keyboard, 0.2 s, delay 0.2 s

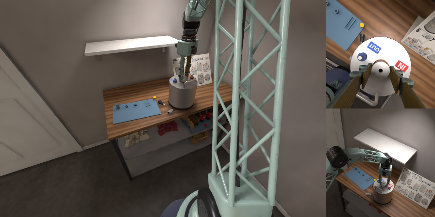R 155 414 837, 0 100 0, 67 0 74, 57. Camera 658, 0 66 75, 100 0 0

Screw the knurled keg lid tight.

> f1 e12 x5
